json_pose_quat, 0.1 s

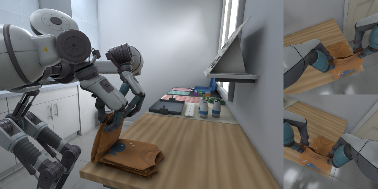R 633 -413 162, -24 31 -92, 94 -14 -30, 0, tips 21 40 154, 30 61 154, 6 60 154. L 653 -282 161, -33 -21 -92, -94 14 31, 1, tips 22 -42 155, 31 -64 155, 6 -64 155. Base. Camera 816 -887 358, -15 97 -19, 99 15 1
{"right": {"position": [0.633, -0.413, 0.162], "rotation": [0.201, -0.756, -0.623, -0.003], "gripper": 0.000, "thumb": [0.021, 0.040, 0.154], "index": [0.030, 0.061, 0.154], "middle": [0.006, 0.060, 0.154]}, "left": {"position": [0.653, -0.282, 0.161], "rotation": [0.197, 0.653, -0.730, -0.033], "gripper": 0.001, "thumb": [0.022, -0.042, 0.155], "index": [0.031, -0.064, 0.155], "middle": [0.006, -0.064, 0.155]}, "base": [0.000, 0.000, 0.000]}

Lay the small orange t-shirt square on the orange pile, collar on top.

{"right": {"position": [0.646, -0.415, 0.152], "rotation": [0.225, -0.755, -0.616, 0.020], "thumb": [0.026, 0.081, 0.138], "index": [0.028, 0.039, 0.143], "middle": [0.007, 0.049, 0.148]}, "left": {"position": [0.665, -0.285, 0.150], "rotation": [0.219, 0.653, -0.723, -0.058], "gripper": 0.000, "thumb": [0.026, -0.082, 0.138], "index": [0.028, -0.038, 0.144], "middle": [0.007, -0.052, 0.148]}}
